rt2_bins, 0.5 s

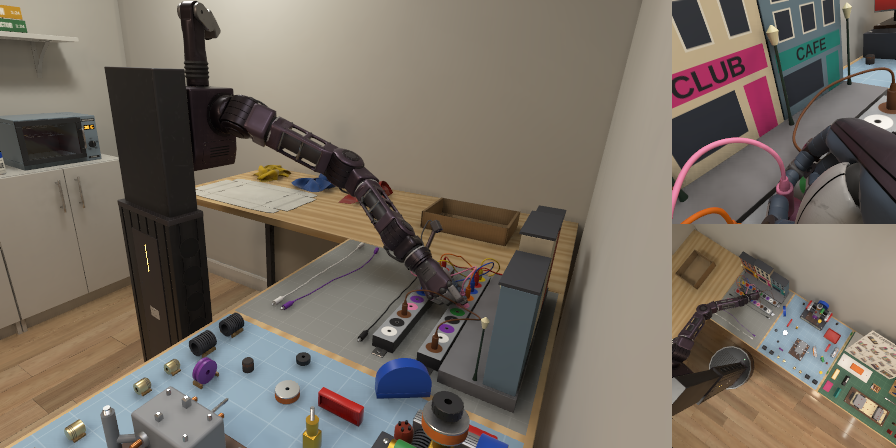R 109 -816 40, 45 -64 -63, -83 -56 -2, 0, tips 16 30 89, 15 49 92, 6 38 52, -9 36 47, -19 35 42. Base. Camera -678 -1055 490, 75 56 -35, 61 -79 3

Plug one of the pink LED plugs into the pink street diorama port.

0 126 127 131 134 131 132 255 126 115 135 125 142 135 128 127 133 129 127 133 128 127 132 128 128 128
